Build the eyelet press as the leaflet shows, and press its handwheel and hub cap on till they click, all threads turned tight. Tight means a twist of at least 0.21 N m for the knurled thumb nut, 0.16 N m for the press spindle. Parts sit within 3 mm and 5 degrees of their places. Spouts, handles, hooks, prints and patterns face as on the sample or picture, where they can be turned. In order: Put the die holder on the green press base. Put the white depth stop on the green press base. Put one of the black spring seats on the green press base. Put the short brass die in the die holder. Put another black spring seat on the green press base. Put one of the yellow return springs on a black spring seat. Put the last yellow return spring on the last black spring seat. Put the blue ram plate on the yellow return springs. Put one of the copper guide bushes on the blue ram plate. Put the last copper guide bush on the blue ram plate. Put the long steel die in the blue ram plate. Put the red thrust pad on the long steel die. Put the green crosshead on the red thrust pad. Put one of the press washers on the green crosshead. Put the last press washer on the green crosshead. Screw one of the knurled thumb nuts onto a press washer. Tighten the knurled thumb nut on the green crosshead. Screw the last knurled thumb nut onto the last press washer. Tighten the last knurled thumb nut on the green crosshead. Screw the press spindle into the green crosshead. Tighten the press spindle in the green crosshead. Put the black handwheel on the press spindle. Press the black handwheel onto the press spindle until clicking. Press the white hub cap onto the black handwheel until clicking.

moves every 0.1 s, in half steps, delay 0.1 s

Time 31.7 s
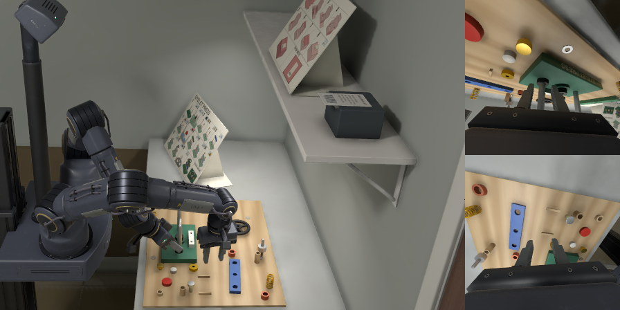C528 R511773595494598516406500466038e455684545 L480784624556575536446500584035e411677627

L456418480500538500500
R493492504 L462410489500538500500
R485482506 L473408499500538500500
R464480513 L485406514500540500508
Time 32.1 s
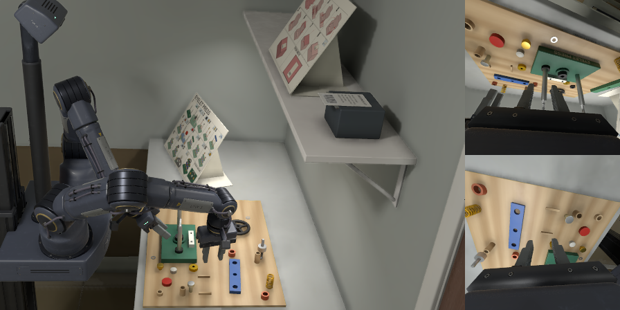C528 R510772595494598516406500466038e455683545 L472767621564574520471500596035e399663638

R436490523 L499408529500540500500
R412506528 L513416544500538500500
R399518532 L527424557500538498500
R395530533e473478499 L538440569500538498500
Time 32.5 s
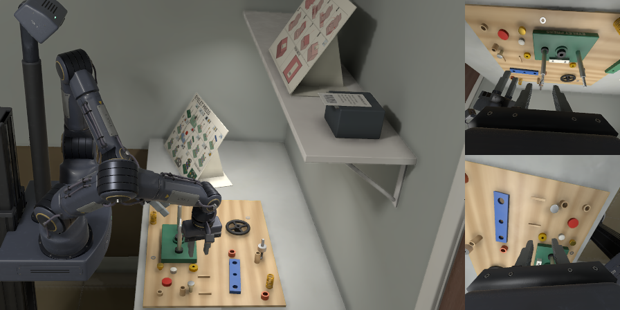C528 R496772600494598516406500466038e449677545 L473749627566575501499500600043e395650662

R397538532e484484502 L545454573500538500500
R405542530e494490508 L552466575500538500500
R422542526e505494511 L551478572502536500500
R435540521 L548488568502534500500
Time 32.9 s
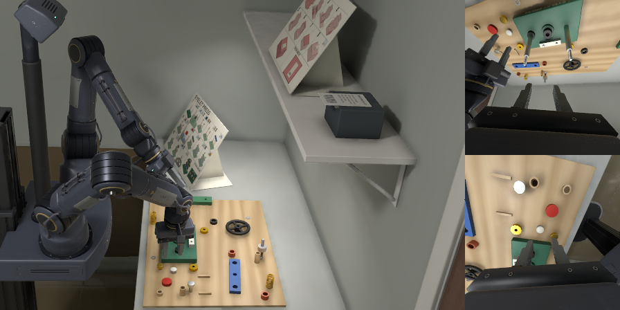C528 R476780606494598516406500466038e445673546 L483740641564575482526501597043e399646687

R462530512 L539496556500528500500
R483520506 L532502545500522500500
R490518502 L531506542502520500500
R492514502 L531508540501522498500e529516548
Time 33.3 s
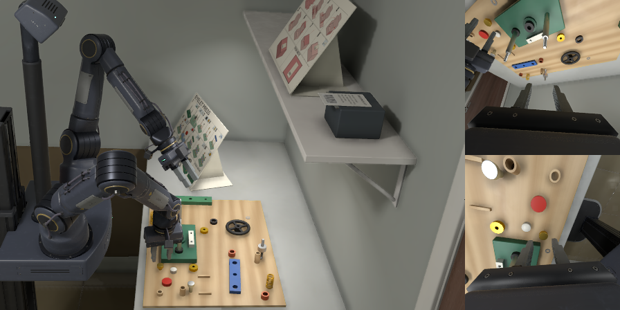C528 R470786608494598516406500466038e447674548 L491740652560575471543501590043e404648703

R494508501 L529514542500522498500e534520551
L529518542500522500500e537524555
L529520542500522500500e539530556
L532530544502526500500
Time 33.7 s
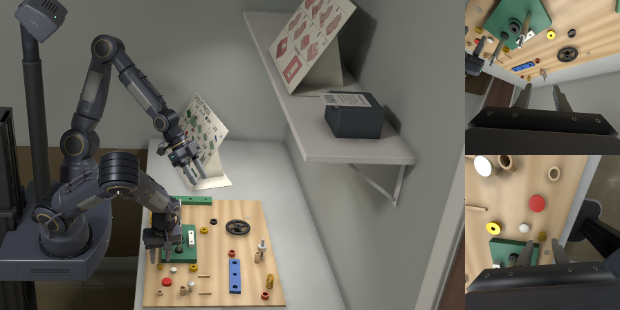C528 R469788608494598516406500466038e449674549 L499743661554575461558501581043e412653717

L535544549502530500500
L538558552500534500500
L538572550498538499500
L531582542500540498500
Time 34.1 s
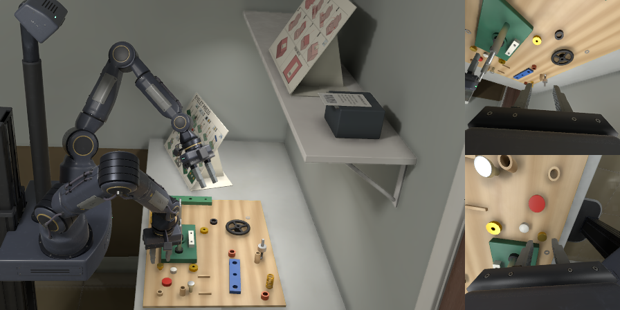C528 R469787608494598516406500466038e449674549 L505753670545575451573500568043e421662729

L522588531500540500500e563598562
L516592523502538500500
L510594514500538500500
L504588507500532498500
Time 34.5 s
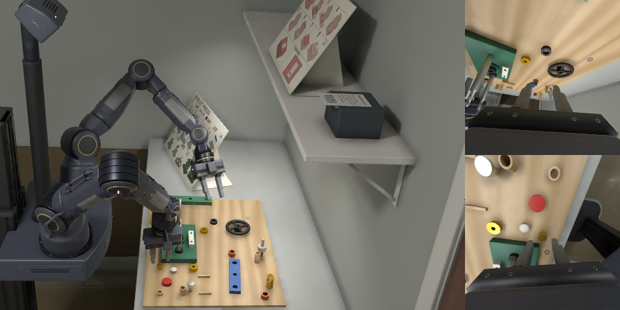C528 R469787609494598516406500466038e449674549 L510771676530574440589500545043e434683743

L499576502500518500500
L496558501
L498540499502500500500
L498528500
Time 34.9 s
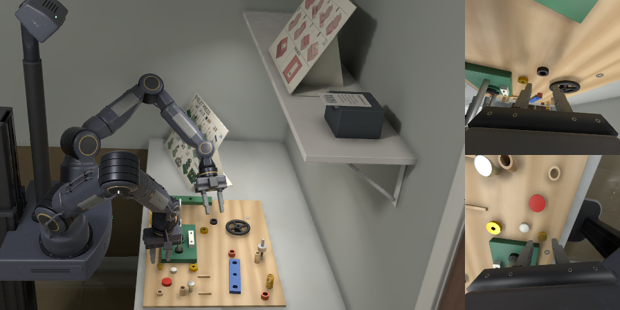C528 R469787609494598516406500466038e449674549 L511786676522574437594501534043e442698747

hold
hold
hold
L498498499
hold
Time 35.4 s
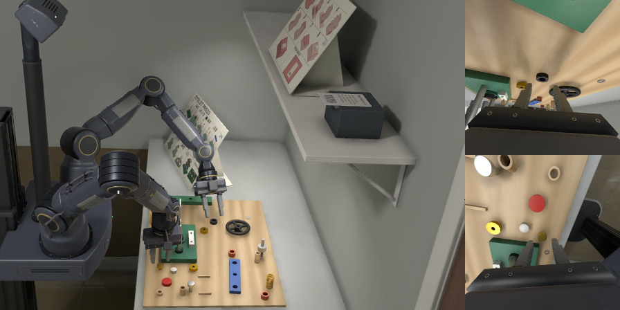C528 R469787609494598516406500466038e449674549 L511789676523574437594500534043e443700747

R500500498 L499498496
hold
hold
hold
R498508500
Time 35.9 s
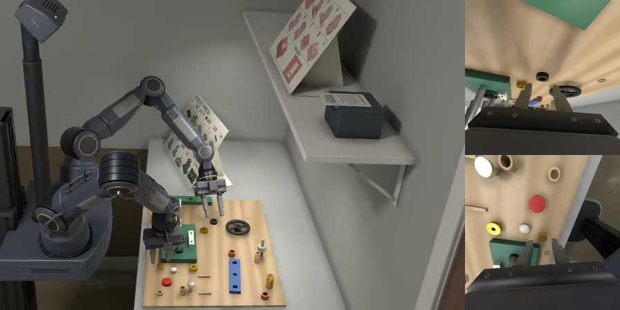C528 R469788608494598516406500466038e449674549 L511788676523574437594500534043e443700747

R498516500
R498520499
R498518499500500500478
R498514499
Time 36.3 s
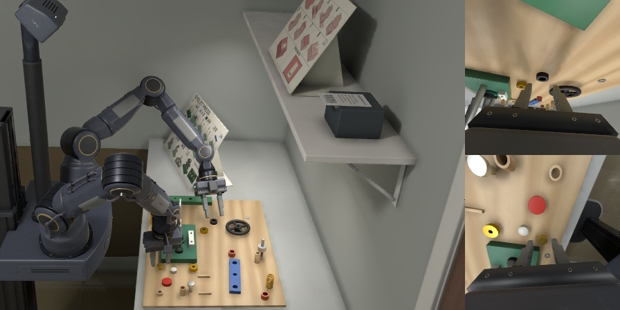C528 R469791608494598516406500466038e451676549 L511788676523574437594500534043e443700747

R498508500
R498502500
hold
hold
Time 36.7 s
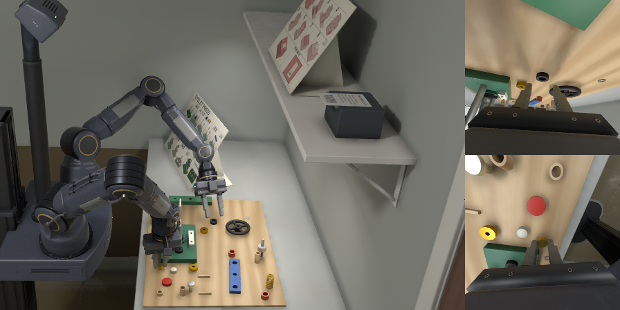C528 R469792608494598516406500466020e452677550 L511788676523574437594500534043e443700747

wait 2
R498490500
R496478501
R488462509500504500500
R479450524500508500500
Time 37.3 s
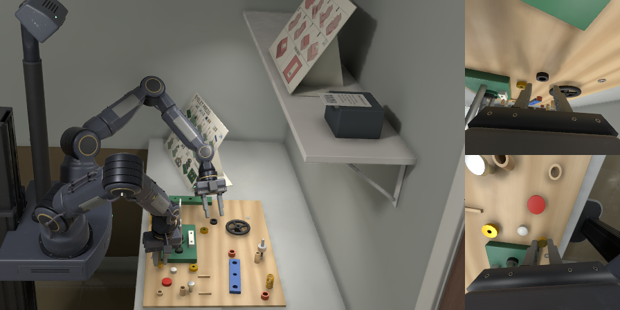C528 R469790609494598516406500466020e451676549 L511788676523574437594500534043e443700747

R466444546500510500500
R460444564500512500500
R466450579500512500500
R480458585502510500500
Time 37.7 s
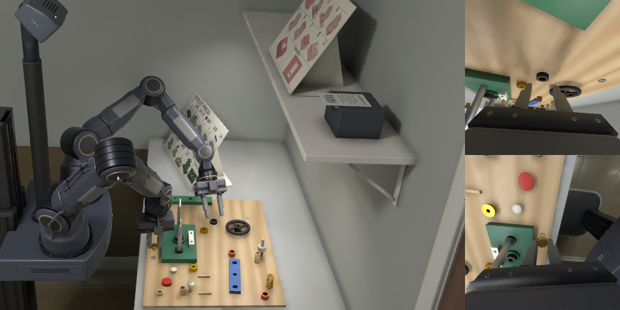C528 R462779619495599516404500473020e445668554 L511788676523574437594500534043e443700747

R504468581502510500500
R531478573500512500500
R557494560500512500500e550528535
R574506547500510500500
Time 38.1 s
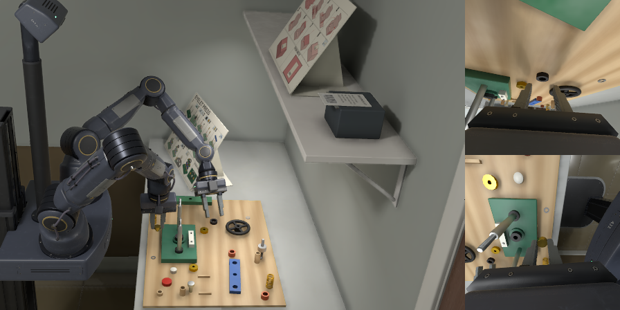C528 R465773635497599517402500481020e450667564 L511788676523574437594500534043e443700747

R576520532502510500500
R565530519502510500500
R541532508501510498500
R519528501500508498500
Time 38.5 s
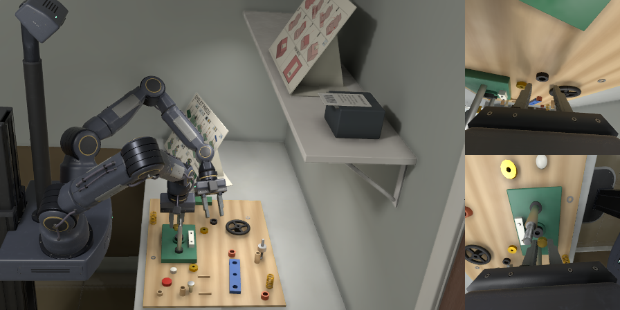C528 R480778641497598518401499488020e460674569 L511789676523574437594500534043e443700747

R504516499
R500506498500502500500
hold
hold
R498504499 L496508499
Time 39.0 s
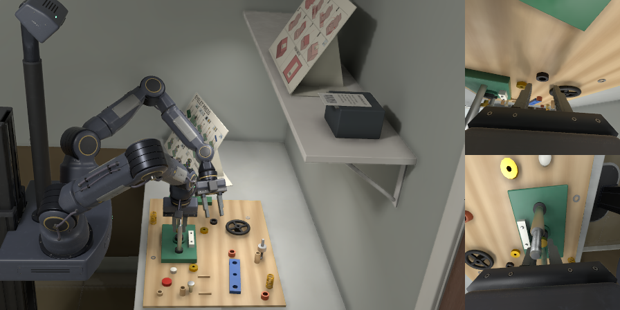C528 R481781641498598517400500491020e462676571 L511788676523574437594500534043e443700747

R500510498 L493516498
R500514498 L496522499
R500512500 L498520499500500500479
R498512500 L498514500
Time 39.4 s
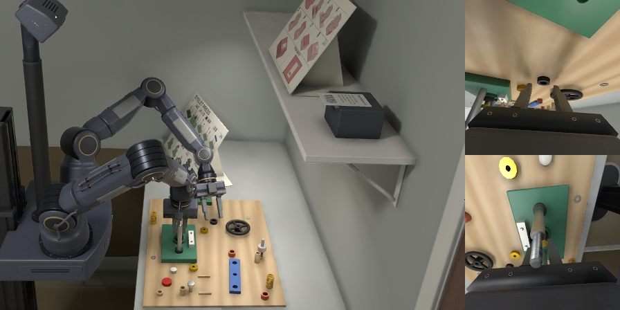C528 R481783641498598517400500491020e463677572 L510791676523574437594501534043e444702747

R498512499 L498508499
R498508499
hold
hold
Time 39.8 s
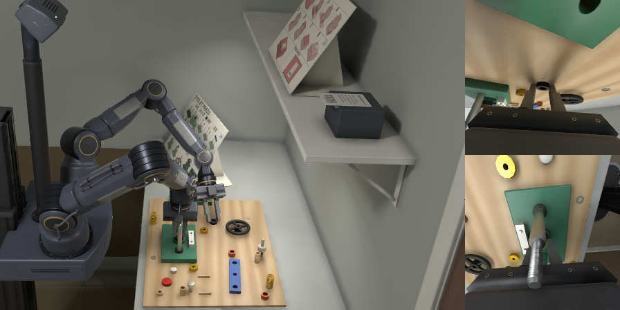C528 R481785641498598517400500491020e464678573 L510794676523574437594501534026e444703748

R498500499
hold
hold
R498500499500500500510
R498500499500500500509
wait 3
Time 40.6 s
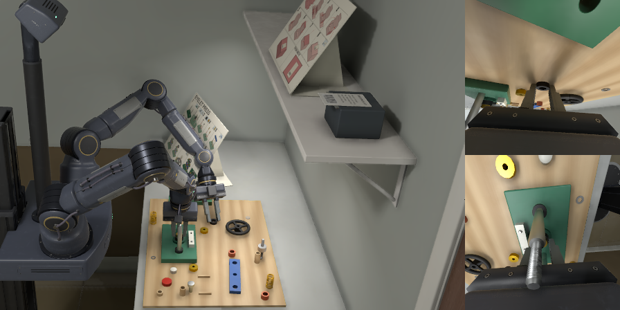C528 R481785641498598517400500491030e464678573 L510794676523574437594501534025e444703747

hold
R500492500 L498494500
R500482500 L498486500
R508464500504502499500 L493466496500504498500
R520448499508504500500 L481440488500514498500
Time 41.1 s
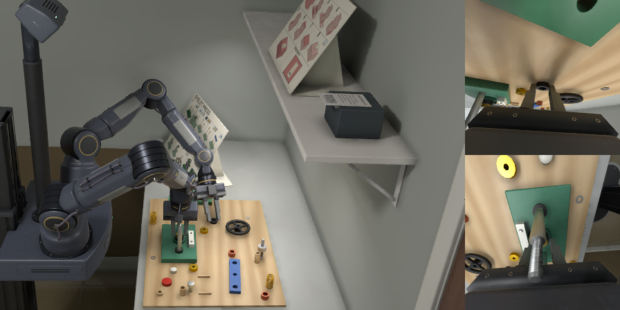C528 R481784641498598517400500491029e463678572 L510793676523574437594501534025e444702748

R547444498511506501500 L464418480500524500500
R577450495513508501500 L451408471500526500500
R598460489513508501509 L441406463500526500500
R604472480513508501500 L434410461500526500500
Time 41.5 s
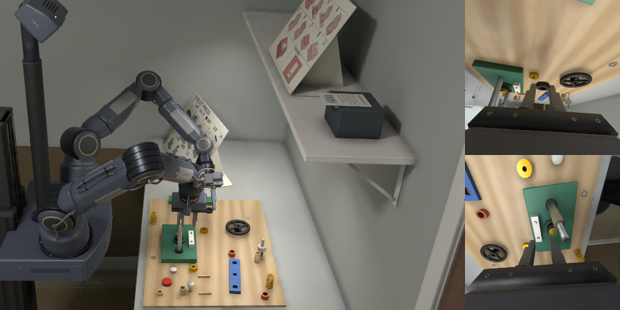C528 R491774641499597524400500495029e461677566 L504778673515574435598500522025e439693747

R604482471512508499500e524546471 L431416458500528500500
R604490463512508499500 L429420454500526502500
R602496455514508498500 L432430451500526502500
R598500448514508498500 L436446450498526500500
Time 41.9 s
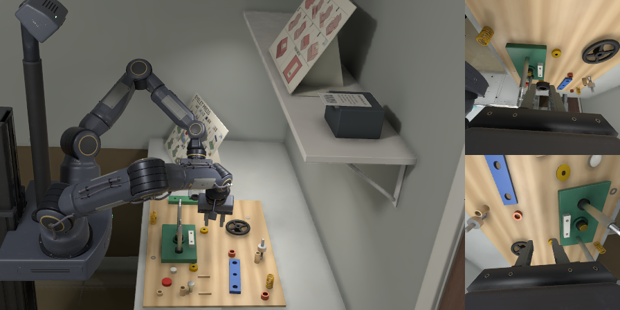C528 R513769636500595532400500501038e465686561 L490760664502575433600500503025e432682744

R592504441512508499500 L451470455498524500500
R589506436512508499500 L468492463500522500500
R587510428512508497500 L483504473500516500500
R578512424512508497500
